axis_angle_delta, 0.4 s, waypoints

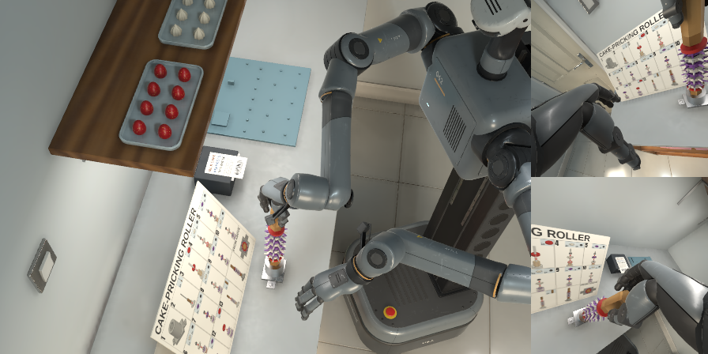R 589 95 1112, -2 9 -100, 25 -96 -9, 37, tips 16 20 124, 26 74 125, 6 73 125, -13 41 59. L 530 301 1049, 1 0 -100, -100 0 -1, 96, tips 17 13 122, 29 -106 123, 6 -107 125, -18 -107 121. Base. Camera 841 835 2437, -16 -53 -83, -96 28 1

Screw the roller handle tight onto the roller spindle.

right position: -0.1 -0.1 0.1; rotation: 0.00 0.00 1.00 46.8; gripper: 4.3; thumb: 0.1 -0.3 0.0; index: 0.1 0.2 0.0; middle: 0.0 0.3 0.0; ring: 0.0 -0.1 0.6
left position: 0.0 0.0 0.0; rotation: 0.87 -0.50 0.05 0.1
base: 0.0 0.0 0.0
